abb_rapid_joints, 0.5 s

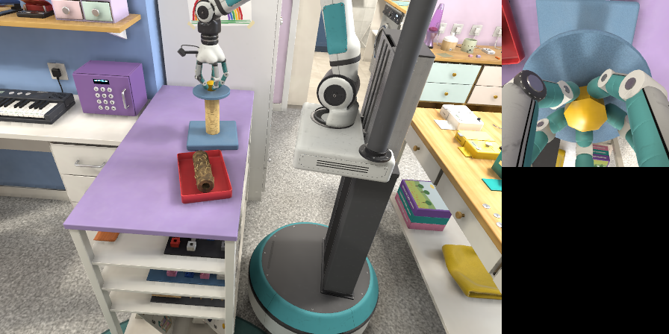R joints 12 8 112 0 60 113, 509 -90 1030, -1 0 -100, -57 -82 0, 31, tips 0 -23 145, 20 -12 145, 16 18 145, -15 19 145, -23 -5 146. Torso joints 641. Base. Camera 153 1020 1505, 14 -80 -59, -98 -20 4
MoveAbsJ [11.5,8.2,112.0,0.0,60.1,113.0], vmax, fine, tool0;
g_MoveTo 31.2;
Set_thumb [0.0,-22.6,145.1];
Set_index [20.4,-11.5,145.1];
Set_middle [16.4,17.5,145.2];
Set_ring [-15.1,18.9,145.5];
Set_little [-23.1,-4.5,145.6];
Set_torso [641.3];
Set_base [0.0,0.0,0.0];

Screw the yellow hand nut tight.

MoveAbsJ [11.6,8.1,112.0,0.0,60.2,121.5], vmax, fine, tool0;
g_MoveTo 16.2;
Set_thumb [0.0,-6.1,136.1];
Set_index [2.7,12.6,130.0];
Set_middle [-9.3,7.6,131.2];
Set_ring [-6.6,-3.9,132.3];
Set_little [5.6,-15.1,130.2];
Set_base [0.1,-0.1,0.0];
